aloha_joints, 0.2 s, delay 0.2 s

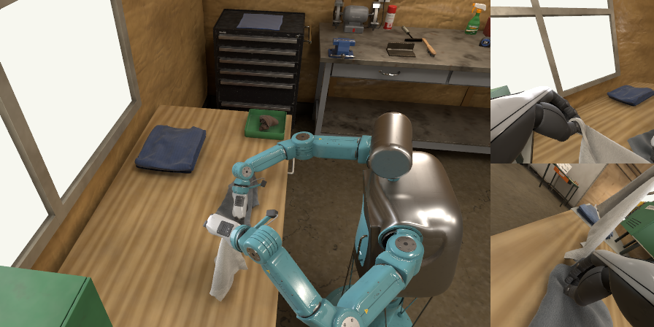R joints 93 16 -86 59 112 -61 -54, 605 -24 840, 0 2 -100, 5 100 2, 1, tips 16 44 122, 21 61 125, 4 58 124. L joints 94 55 -41 88 89 -70 29, 617 272 1168, 19 -56 -81, -95 11 -30, 0, tips 17 -41 124, 22 -54 125, 5 -51 123. Torso joints 210. Base. Camera 447 947 1979, 11 -76 -64, -99 -15 1
[1.643, 0.960, -0.707, 1.539, 1.551, -1.223, 0.508, 0.00, 0.017, -0.041, 0.124, 0.022, -0.054, 0.125, 0.005, -0.051, 0.123, 1.616, 0.286, -1.509, 1.023, 1.950, -1.057, -0.948, 0.01, 0.016, 0.044, 0.122, 0.021, 0.061, 0.125, 0.004, 0.058, 0.124, 0.210, 0.000, 0.000, 0.000]

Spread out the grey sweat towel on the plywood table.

[1.683, 0.952, -0.697, 1.501, 1.558, -1.255, 0.500, 0.00, 0.021, -0.077, 0.103, 0.019, -0.030, 0.112, 0.005, -0.044, 0.118, 1.610, 0.288, -1.520, 1.019, 1.939, -1.060, -0.952, 0.00, 0.020, 0.073, 0.105, 0.019, 0.035, 0.114, 0.005, 0.047, 0.119, 0.210, 0.000, 0.000, 0.000]
